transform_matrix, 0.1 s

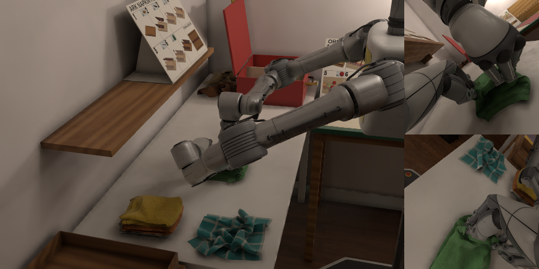R 530 41 54, 0 -42 -91, -1 91 -42, 0, tips 17 40 134, 25 51 135, 5 51 135, -11 51 131. L 629 39 55, 0 -46 -89, -1 89 -46, 0, tips 18 -44 134, 26 -58 137, 7 -51 135, -11 -52 132. Base. Camera 185 1414 888, 29 -85 -45, -95 -30 -4
right matrix: -1.000 -0.012 0.002 0.530 -0.012 0.909 -0.416 0.041 0.003 -0.416 -0.909 0.054; gripper: 0.000; thumb: 0.017 0.040 0.134; index: 0.025 0.051 0.135; middle: 0.005 0.051 0.135; ring: -0.011 0.051 0.131
left matrix: -1.000 -0.009 0.002 0.629 -0.009 0.888 -0.460 0.039 0.002 -0.460 -0.888 0.055; gripper: 0.000; thumb: 0.018 -0.044 0.134; index: 0.026 -0.058 0.137; middle: 0.007 -0.051 0.135; ring: -0.011 -0.052 0.132
base: 0.000 0.000 0.000

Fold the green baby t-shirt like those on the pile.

right matrix: -1.000 -0.011 0.008 0.530 -0.013 0.905 -0.425 0.046 -0.002 -0.425 -0.905 0.044; thumb: 0.023 0.082 0.112; index: 0.018 0.029 0.123; middle: 0.005 0.039 0.128
left matrix: -1.000 -0.009 0.001 0.629 -0.008 0.882 -0.471 0.044 0.004 -0.471 -0.882 0.045; thumb: 0.023 -0.084 0.112; index: 0.019 -0.029 0.123; middle: 0.005 -0.039 0.128; ring: -0.011 -0.052 0.131
